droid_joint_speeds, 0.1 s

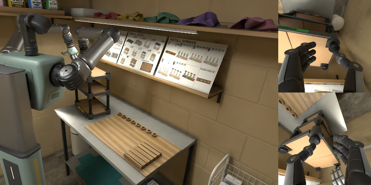R joints 128 19 -99 106 -72 23 53, 501 10 1220, 21 17 -96, -63 78 0, 48, tips 0 -33 145, 23 32 147, 0 32 147, -23 32 147. L joints 128 30 -120 79 -73 27 24, 665 229 1217, 24 -9 -97, 41 91 1, 48, tips 0 33 145, 23 -32 146, 0 -32 146, -23 -32 146. Torso joints 798. Base. Camera -664 -891 1619, 87 33 -37, 37 -93 6

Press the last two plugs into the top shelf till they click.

[0.00, 0.00, 0.00, 0.00, 0.00, 0.00, 0.00, 0.62, 0.000, 0.000, 0.000, 0.000, 0.000, 0.000, 0.000, 0.000, 0.000, 0.000, 0.000, 0.000, 0.00, 0.00, 0.00, 0.00, 0.00, 0.00, 0.00, 0.62, 0.000, 0.000, 0.000, 0.000, 0.000, 0.000, 0.000, 0.000, 0.000, 0.000, 0.000, 0.000, 0.000, 0.000, 0.000, 0.00]
